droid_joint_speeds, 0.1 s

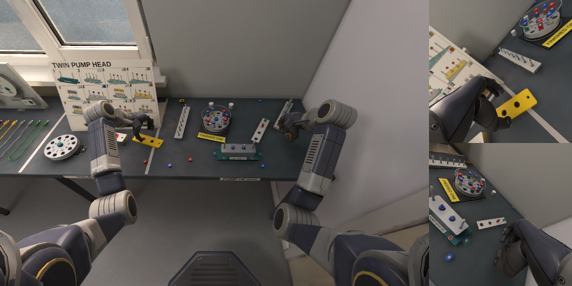R joints 3 32 17 94 10 -94 -28, 547 -265 115, -2 1 -100, 98 21 -1, 4, tips 18 33 106, 18 61 108, 7 43 74, -10 40 66, -21 39 60. L joints 17 40 3 65 21 -77 -39, 620 303 47, -1 0 -100, -94 35 1, 55, tips 15 -12 124, 24 -82 125, 6 -82 126, -10 -40 66, -21 -39 59. Torso joints 581. Base. Head 0 52. Camera 109 1 636, 61 0 -79, 0 -100 0

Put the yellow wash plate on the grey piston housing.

[0.15, 0.07, 0.09, -0.03, -0.25, 0.07, 0.27, 0.95, 0.000, 0.000, 0.000, 0.000, 0.000, 0.000, 0.000, 0.000, 0.000, 0.000, 0.000, 0.000, 0.000, 0.000, 0.000, 0.00, 0.00, 0.00, -0.01, 0.00, 0.00, 0.00, 0.43, 0.000, 0.000, 0.000, 0.000, 0.000, 0.000, 0.000, 0.000, 0.000, 0.000, 0.000, 0.000, 0.000, 0.000, 0.000, 0.000, 0.000, 0.000, 0.00, 0.00, 0.00]
